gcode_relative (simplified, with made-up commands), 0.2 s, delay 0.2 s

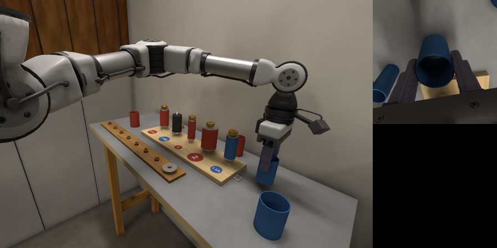R 589 -389 78, 0 -1 -100, -94 35 0, 43. Base. Camera 137 -335 327, 86 36 -35, 40 -92 4

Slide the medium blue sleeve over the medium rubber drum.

G91 G1 X9.8 Y20.6 Z40.3 A0.0 B0.0 C0.0 S38.2
